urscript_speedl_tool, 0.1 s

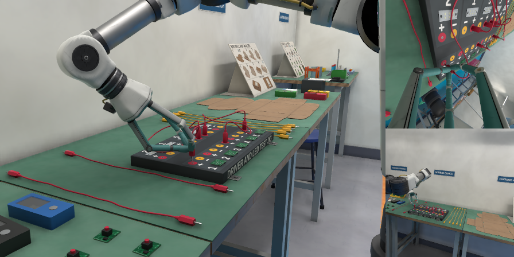R -10 236 763, 67 68 31, 62 -74 26, 2, tips 0 -3 197, 9 2 198, -9 3 198. Base. Camera 1102, 0 25 97, 100 -1 0

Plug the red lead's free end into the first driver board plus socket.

speedl(in_tool([-0.001, -0.012, 0.006, 0.00, 0.00, 0.00]), a=5)
rq_move(255)
set_thumb([0.000, 0.000, 0.000])
set_index([0.000, 0.000, 0.000])
set_middle([0.000, 0.000, 0.000])
set_base([0.000, 0.000, 0.00])
